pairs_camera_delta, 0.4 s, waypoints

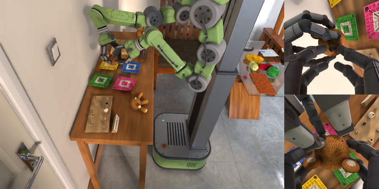R -164 -205 1155, 29 88 38, -75 46 -49, 48, tips 19 -31 146, 18 33 146, -18 32 145, -18 -30 146. L -136 -207 1115, -75 29 59, 49 85 20, 18, tips 18 17 146, 18 -17 146, -18 -14 145, -18 13 145. Base. Camera 1643, 2 -72 -70

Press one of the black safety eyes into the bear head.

R: position x=+0 y=+0 z=+0 grip=-15 thumb thumb_x=-1 thumb_y=+46 thumb_z=-28 index index_x=+4 index_y=-62 index_z=-41 middle middle_x=+4 middle_y=-61 middle_z=-39 ring ring_x=+4 ring_y=+59 ring_z=-42 | L: position x=+5 y=-2 z=-4 grip=+1 thumb thumb_x=+0 thumb_y=+0 thumb_z=+0 index index_x=+0 index_y=+0 index_z=+0 middle middle_x=+0 middle_y=-3 middle_z=+1 ring ring_x=+0 ring_y=+4 ring_z=+1 | base forward=+0 left=+0 turn_left=+0.0
